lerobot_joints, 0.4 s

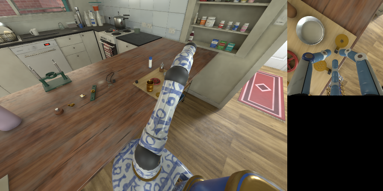R joints 74 42 1 53 3 67 104, 257 -625 87, 14 -28 -95, -99 -5 -13, 26, tips 0 -21 146, 18 10 146, -18 11 147. Torso joints 420. Base. Head -46 46. Camera -4 92 556, 48 -50 -72, -72 -69 0
{"j1.pos": 74.1, "j2.pos": 42.0, "j3.pos": 1.0, "j4.pos": 52.7, "j5.pos": 2.6, "j6.pos": 67.4, "j7.pos": 104.3, "grip.pos": 18, "thumb_x.pos": 0.0, "thumb_y.pos": -20.9, "thumb_z.pos": 146.5, "index_x.pos": 18.1, "index_y.pos": 10.3, "index_z.pos": 146.4, "middle_x.pos": -18.4, "middle_y.pos": 10.7, "middle_z.pos": 146.9, "t1.pos": 419.8, "forward.pos": 0.0, "left.pos": 0.0, "turn_left.pos": 0.0, "pan.pos": -46.3, "tilt.pos": 45.7}

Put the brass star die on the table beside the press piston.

{"j1.pos": 74.6, "j2.pos": 42.4, "j3.pos": 0.9, "j4.pos": 53.8, "j5.pos": 2.7, "j6.pos": 65.5, "j7.pos": 103.5, "grip.pos": 18, "thumb_x.pos": 0.0, "thumb_y.pos": -20.3, "thumb_z.pos": 146.4, "index_x.pos": 18.2, "index_y.pos": 10.4, "index_z.pos": 146.3, "middle_x.pos": -18.5, "middle_y.pos": 10.8, "middle_z.pos": 146.8, "t1.pos": 419.8, "forward.pos": 0.0, "left.pos": 0.2, "turn_left.pos": 0.0, "pan.pos": -46.1, "tilt.pos": 45.7}
